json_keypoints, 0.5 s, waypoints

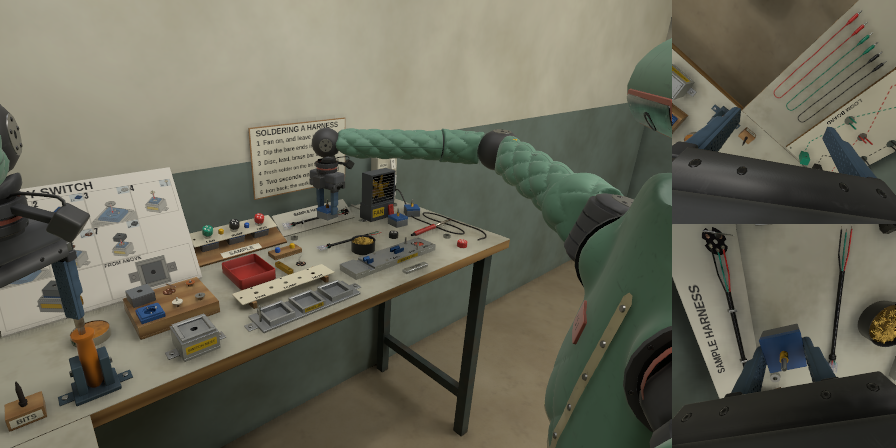R 755 -642 85, 0 0 -100, -90 43 0, 47. L 753 311 262, 0 0 -100, 0 100 0, 110. Base. Camera 324 563 535, 30 -88 -37, -95 -31 -1
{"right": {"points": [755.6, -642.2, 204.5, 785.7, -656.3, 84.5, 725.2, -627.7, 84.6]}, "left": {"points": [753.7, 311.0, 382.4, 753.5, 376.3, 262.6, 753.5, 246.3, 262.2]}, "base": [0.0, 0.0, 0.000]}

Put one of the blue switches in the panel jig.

{"right": {"points": [744.1, -527.7, 234.2, 769.6, -541.1, 114.2, 718.9, -514.6, 114.2]}, "left": {"points": [754.1, 311.2, 382.0, 753.9, 376.4, 262.1, 753.9, 246.4, 261.9]}, "base": [0.0, -0.1, 0.000]}
